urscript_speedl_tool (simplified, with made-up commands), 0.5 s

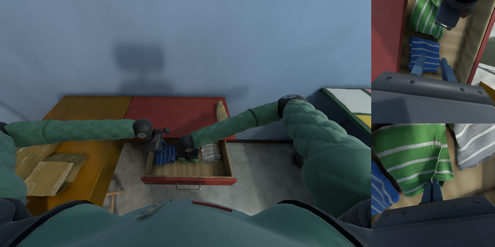R 32 764 304, 12 99 -2, 98 -12 -17, 3. L -122 649 324, 34 94 0, -1 0 -100, 39. Base. Head 0 52. Camera 1434, 0 79 62, 100 0 0

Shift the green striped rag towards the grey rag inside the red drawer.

right: speedl(in_tool([0.000, 0.021, -0.012, 0.31, 0.00, -0.16]), a=5)
right: rq_move(246)
left: speedl(in_tool([0.000, 0.000, 0.000, 0.00, 0.00, 0.00]), a=5)
left: rq_move(164)
set_base([0.000, 0.000, 0.000])
set_head([0.00, 0.00])
